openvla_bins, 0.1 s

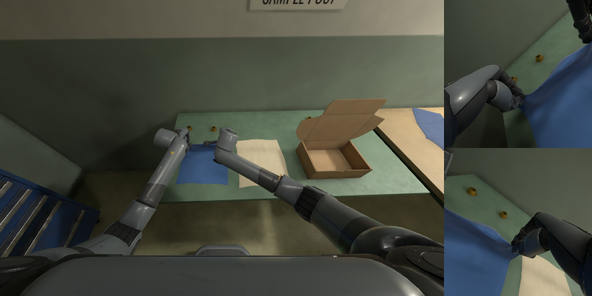R 8 -34 796, 0 47 88, 3 -88 47, 0, tips 14 39 124, 24 50 125, 6 52 126, -13 47 121. L -190 -32 799, 2 47 88, -11 88 -47, 0, tips 13 -38 123, 23 -46 123, 6 -50 125, -13 -48 121. Base. Head 0 52. Camera 691, 0 -61 -79

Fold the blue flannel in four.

128 132 121 132 129 128 0 128 128 128 128 128 128 128 128 128 128 128 128 129 132 122 131 128 128 0 128 128 128 128 128 128 128 128 128 128 128 128 128 128 128 128 128
